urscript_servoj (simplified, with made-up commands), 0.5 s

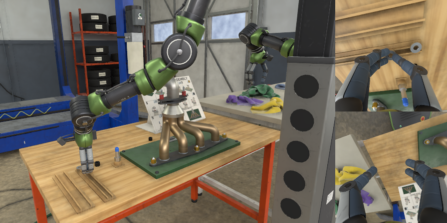R joints 3 -24 132 -42 -109 -96, 290 -298 282, 0 0 -100, 18 98 0, 62, tips 0 -40 145, 12 39 146, -12 39 147. L joints 52 15 51 45 -57 90, 414 542 41, 1 0 -100, 97 -26 1, 6, tips 0 11 146, 12 -12 148, -12 -13 147. Torso joints 790. Base. Camera -403 813 453, 76 -60 -25, -62 -78 -1
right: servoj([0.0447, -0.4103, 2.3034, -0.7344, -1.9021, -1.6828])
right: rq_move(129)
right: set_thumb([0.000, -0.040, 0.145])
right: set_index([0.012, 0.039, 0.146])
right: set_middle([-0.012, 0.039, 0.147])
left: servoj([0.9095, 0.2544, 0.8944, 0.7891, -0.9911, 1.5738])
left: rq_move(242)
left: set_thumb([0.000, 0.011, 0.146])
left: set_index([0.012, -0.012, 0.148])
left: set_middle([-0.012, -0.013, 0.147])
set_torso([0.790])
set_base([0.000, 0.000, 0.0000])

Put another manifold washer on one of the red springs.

right: set_index([0.012, 0.039, 0.147])
left: servoj([0.9094, 0.2261, 0.9834, 0.7629, -1.0352, 1.6251])
left: rq_move(255)
left: set_thumb([0.000, 0.001, 0.142])
left: set_index([0.012, -0.002, 0.144])
left: set_middle([-0.012, -0.006, 0.145])
